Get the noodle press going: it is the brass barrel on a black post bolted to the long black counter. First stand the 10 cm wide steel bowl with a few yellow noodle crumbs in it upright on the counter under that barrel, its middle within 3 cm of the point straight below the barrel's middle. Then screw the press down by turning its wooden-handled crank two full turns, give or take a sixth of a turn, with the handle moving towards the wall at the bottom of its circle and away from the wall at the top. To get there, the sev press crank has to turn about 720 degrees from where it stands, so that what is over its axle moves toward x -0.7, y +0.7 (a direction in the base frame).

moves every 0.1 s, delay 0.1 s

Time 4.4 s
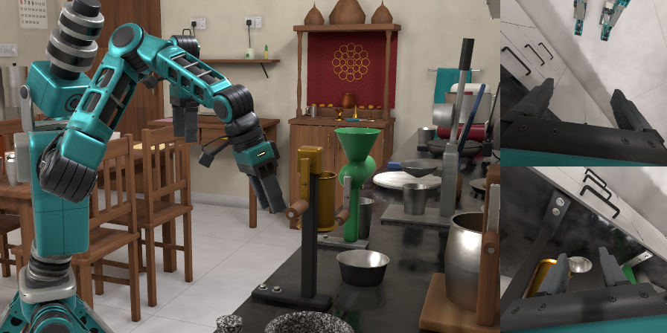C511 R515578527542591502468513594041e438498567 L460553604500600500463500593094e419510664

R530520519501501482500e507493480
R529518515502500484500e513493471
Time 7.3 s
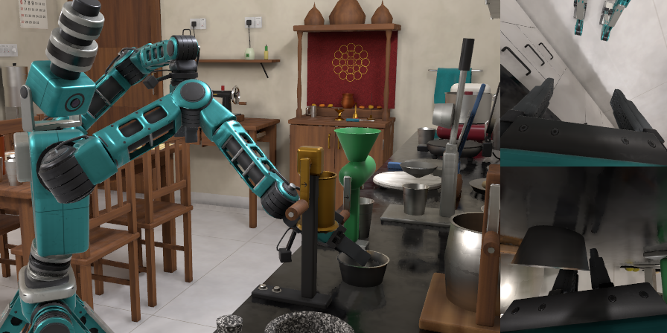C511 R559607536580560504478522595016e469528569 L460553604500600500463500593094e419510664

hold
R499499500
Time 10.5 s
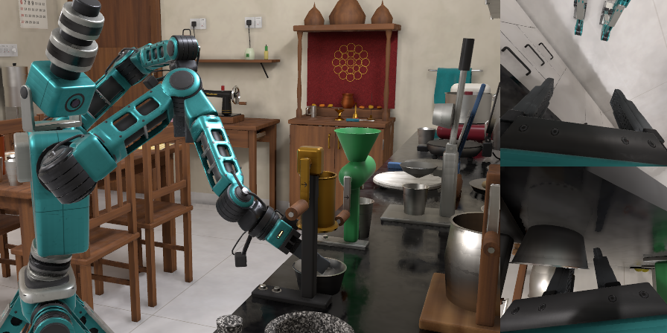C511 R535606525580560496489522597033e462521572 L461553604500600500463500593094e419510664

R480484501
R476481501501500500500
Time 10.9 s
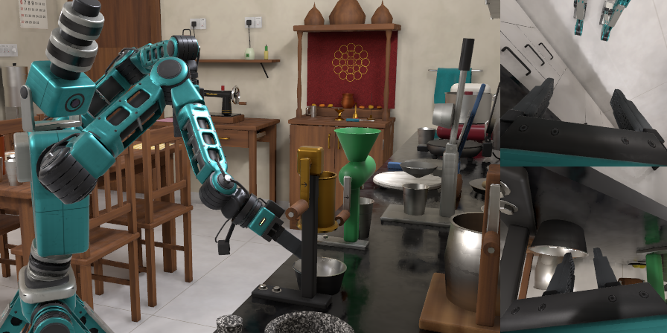C511 R525598525580560496490520598033e455514573 L460553604500600500463500593094e419510664

R487491496511508500500e490481486
R492495493514511499500e496485483
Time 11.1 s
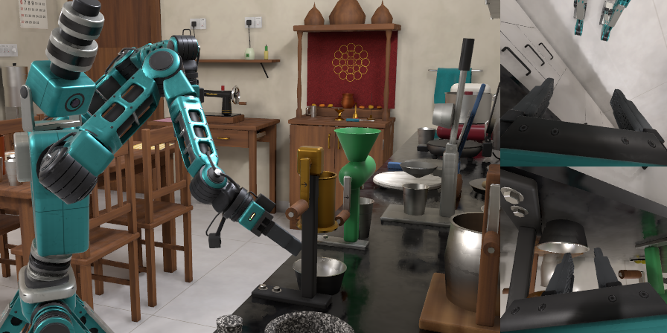C511 R522596525580560496496512599036e453510570 L460553604500600500463500593094e419510664

R494498491515512499500
R494498489515511500500
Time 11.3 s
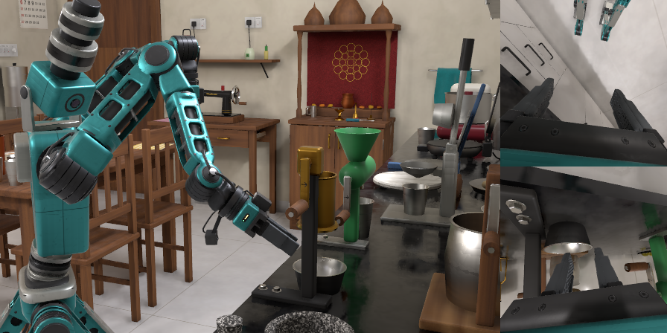C511 R521595523580559496505501600036e452507566 L460553604500600500463500593094e419510664

R494498488515511500500
R494498487515511499504e502493483
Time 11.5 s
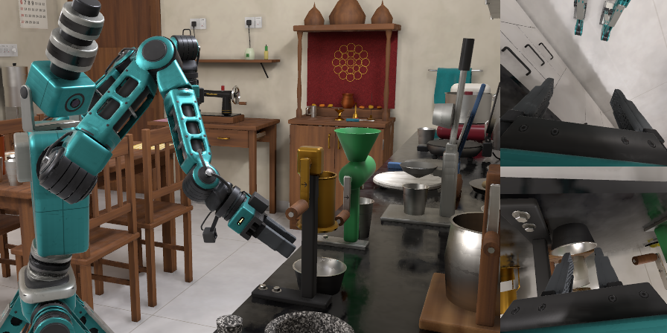C511 R520595521580560496511492599036e452505564 L460553604500600500463501593094e419510664

R494499487515511499500e504499491
R494500486515511499500e504499491
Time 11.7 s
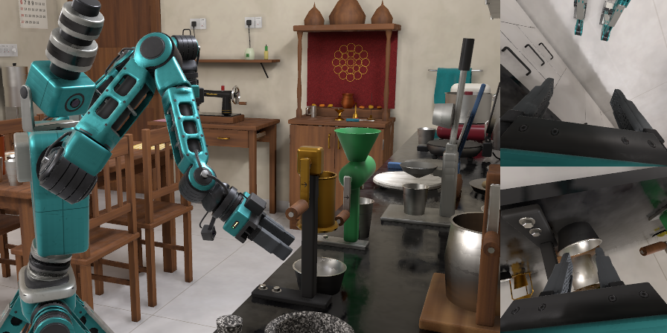C511 R518595517580560496521478595040e453503559 L460553604500600500463501593094e419510664

R494499486515512499500e504499491
R494499486515512499503e503498490
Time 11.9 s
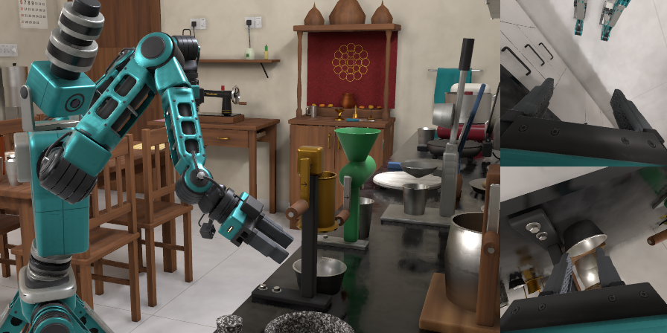C511 R517595515580559496527469591040e453503558 L461553604500600500463500593094e419510664

R494499485515511499500e504500491
R494499485514511500500e502498487
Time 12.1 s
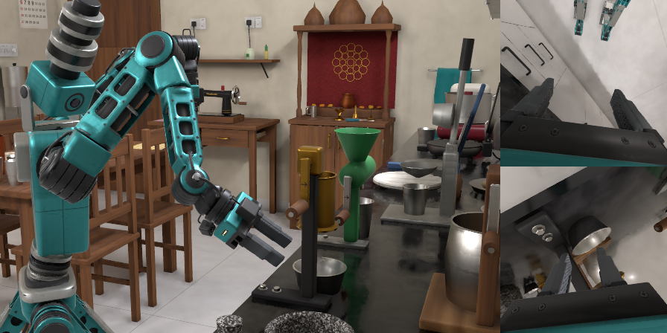C511 R515594511581559495537456582043e454503554 L460553604500600500463500593094e419510664

R494499485514511500500e500493480
R494499485515511499500e498491474
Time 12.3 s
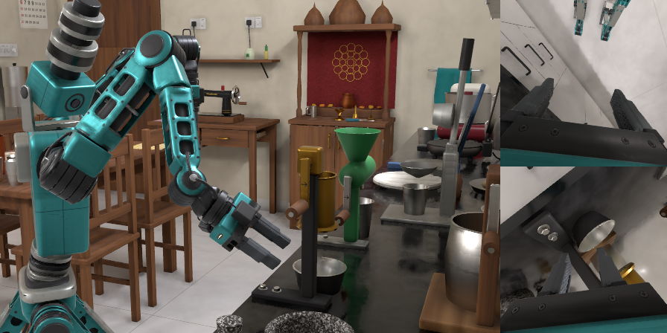C511 R514594508580560495543448574043e454501550 L460553604500600499463501593094e419510664

R495499485515511499500e495491472
R495499485515511499503e494492474
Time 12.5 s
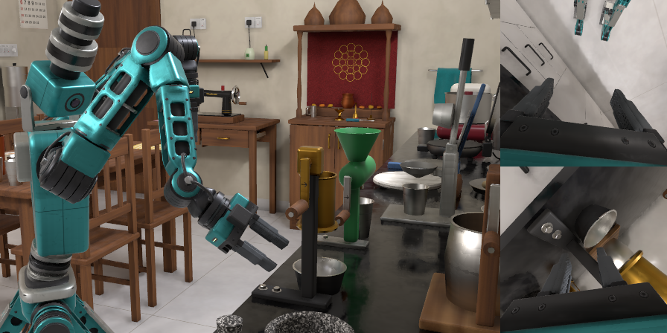C511 R513594504580559495549439563043e453499544 L461553604500600500463500593094e419510664

R494499484515512499500e498496483
R494499484515512499500e499498485
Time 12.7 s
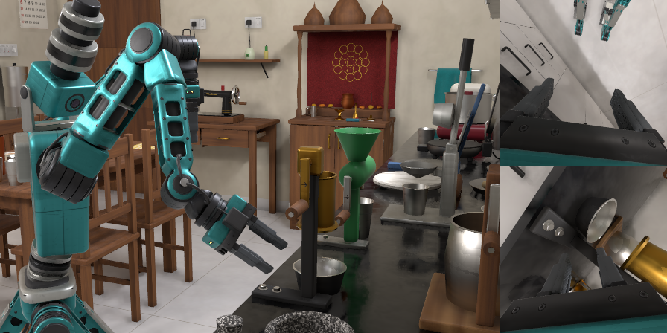C511 R511594501580559495553432551046e453499540 L460553604500600500463500593094e419511664

R494499485514511499500e496495480
R494499485515511499500e497497482
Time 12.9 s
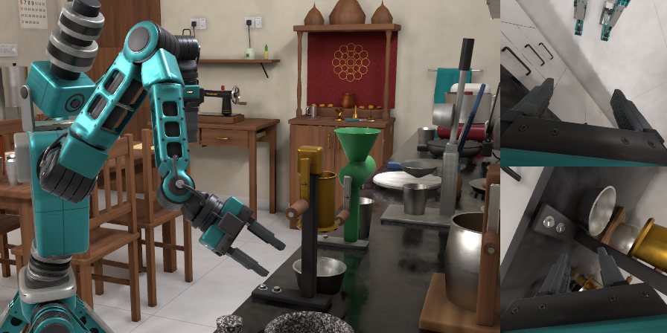C511 R510593498581559494556427538046e452498535 L461553604500600499463501593094e419510664

R494499484515511500500e499499488
R495499485514511500500e501501492
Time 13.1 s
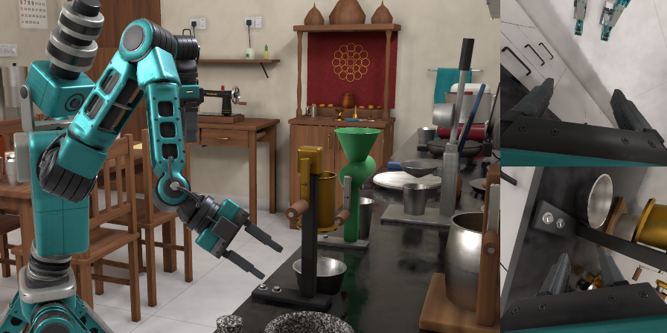C511 R509593495580559495558423528046e452497534 L460553604500600500463500593094e419510664

R494499485515511499500e501501491
R494499485515512499500e498499487
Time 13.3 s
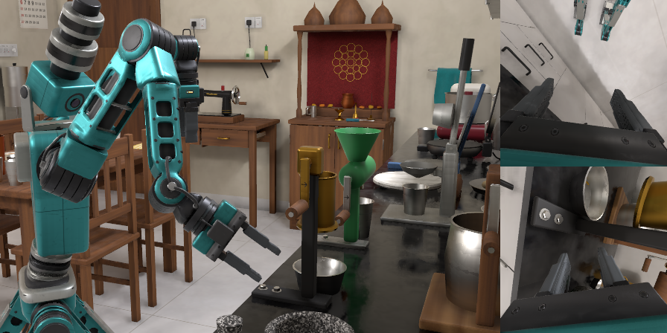C511 R507593491580559495560420510046e452498531 L460553604500600500463501593094e419510664

R495499484515512499500e499500489
R494499485514511499500e499501490
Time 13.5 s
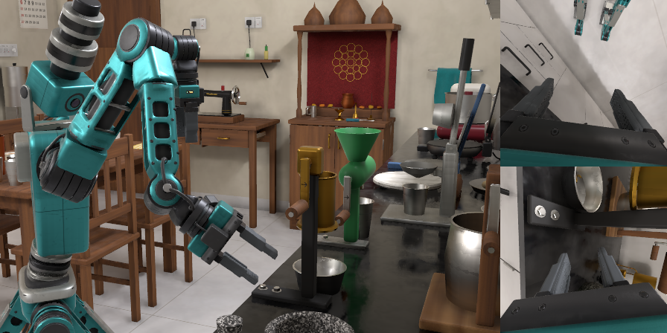C511 R506593487580559494559419496046e451497528 L460553604500600500463501593094e419510664

R495500487513510500500e497500488
R496499488511508499500e498500491
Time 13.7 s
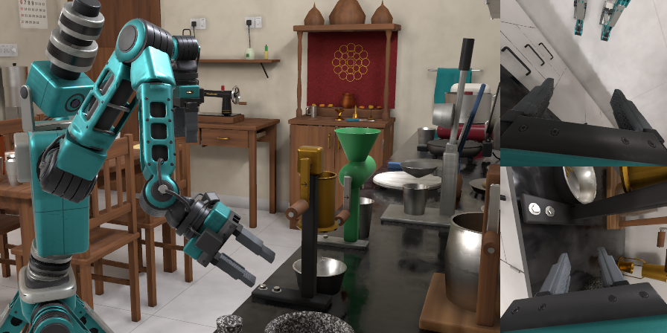C511 R505593484580560494558420483046e450497525 L461553604500600500463500593094e419510664

R497499493506505499500e501501496
R499500498502502500500e501500500
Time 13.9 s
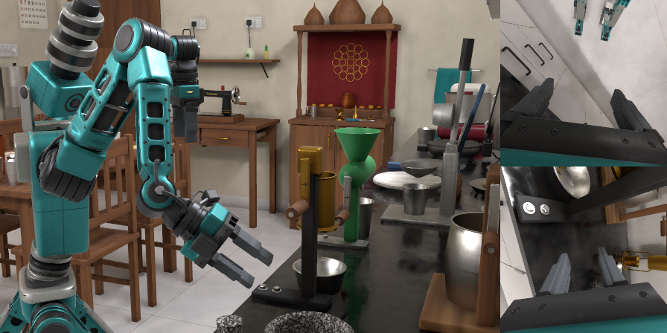C511 R504592483580559494556421476046e451498524 L460553604500600500463500593094e419510664

hold
hold
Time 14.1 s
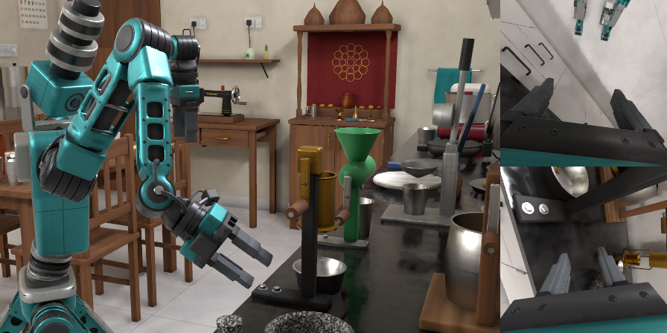C511 R504592483580559494556421476046e451498524 L460553604500600500463500593094e419510664

hold
R500497500e500497500 L500497500e500497500
R500491500e500491500 L500491500e500491500
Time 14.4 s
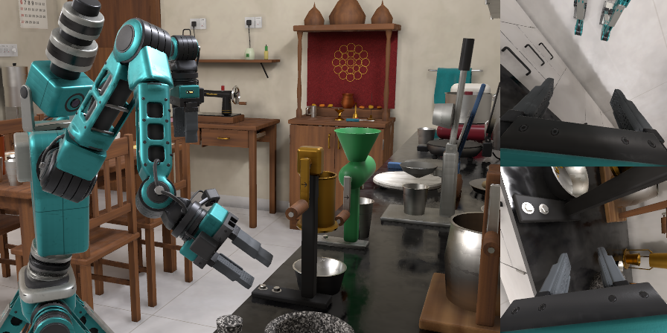C511 R504592483580559494556421476046e451497524 L461553604500600500463500593094e419510664

R500484500e500484500 L500484500e500484500
R500479500e499480500 L500479500e500480500
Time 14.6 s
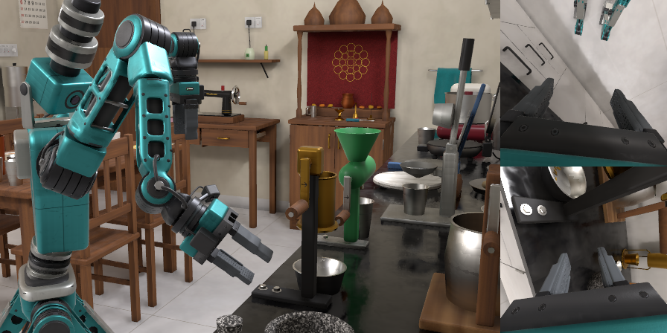C511 R504588483580559494556421476046e450494524 L461549604500600500463500593094e419507664

R500475500e497477502 L500475500e499478499
R500475500e497477502 L500475500e499478499
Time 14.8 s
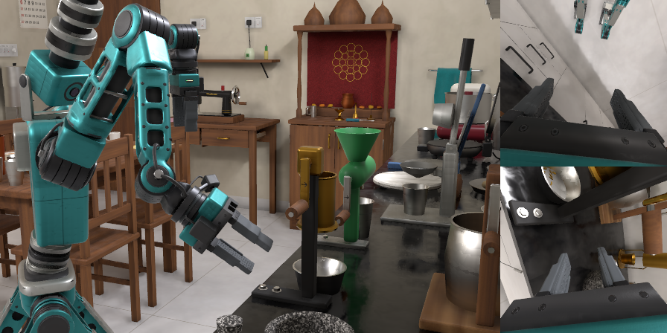C511 R504584483580559494556421476046e450491525 L461545604500600500463500593094e419504664

R500477500e498478501 L500477500e500479499
R500480500e500480500 L500481500e500480500
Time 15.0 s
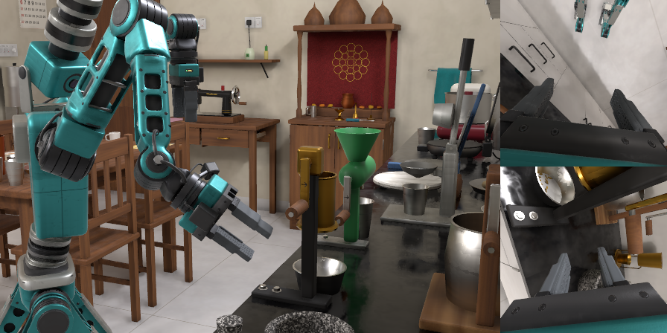C511 R504578483580559494556421476046e449484525 L461539604500600500463500593094e419497663

R500481500e501480500 L500481500e500480500
R500481500e501480500 L500480500e500480500
